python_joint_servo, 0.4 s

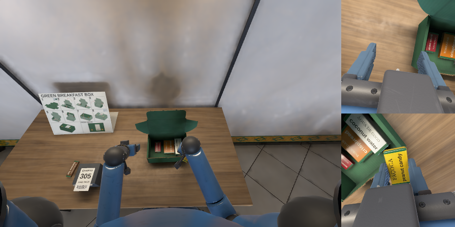R joints -26 -6 120 -6 -104 52, 396 -88 134, 20 -2 -98, -46 -89 -7, 37. L joints -2 -19 134 -2 -82 5, 421 215 181, 54 3 -84, 7 -100 1, 78. Torso joints 761. Base. Camera 105 0 880, 62 0 -79, 0 -100 0
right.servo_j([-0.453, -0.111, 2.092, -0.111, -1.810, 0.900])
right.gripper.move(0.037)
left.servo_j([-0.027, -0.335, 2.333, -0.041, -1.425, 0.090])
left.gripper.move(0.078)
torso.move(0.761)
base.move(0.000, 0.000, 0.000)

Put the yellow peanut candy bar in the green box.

right.servo_j([-0.570, 0.116, 1.824, -0.125, -1.716, 0.594])
right.gripper.move(0.000)
left.servo_j([-0.026, -0.337, 2.334, -0.040, -1.424, 0.089])
